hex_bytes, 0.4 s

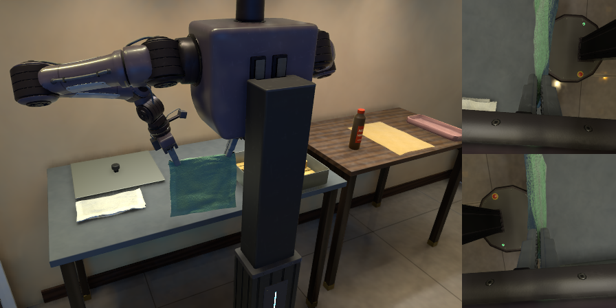R 1 561 1130, -32 94 -14, -39 0 92, 4. L -174 561 1058, 32 94 14, 39 0 -92, 4. Base. Camera 1630, 1 45 89, 100 -2 0

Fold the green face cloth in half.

741A6DA18800800800FFF76859EA34800800800FFF800800800
